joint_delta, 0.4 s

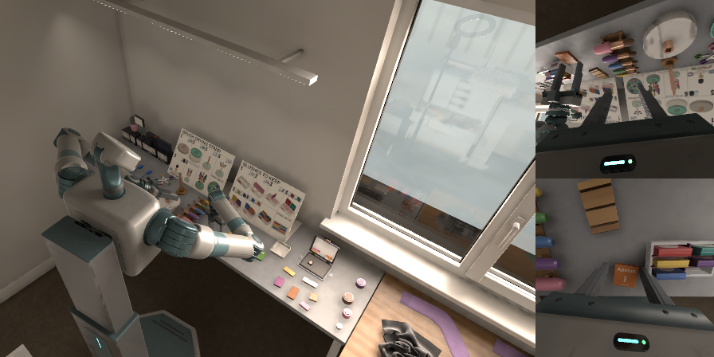R joints 44 21 -68 93 48 -94 -102, 546 -74 32, 0 0 -100, -26 -97 1, 74. L joints 74 57 -118 135 -4 -53 99, 529 190 184, 68 -35 -64, 35 93 -14, 60. Torso joints 826. Base. Camera -531 -797 1560, 69 30 -65, 47 -88 9

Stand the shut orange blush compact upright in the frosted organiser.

R491497494481489520494500 B500500500
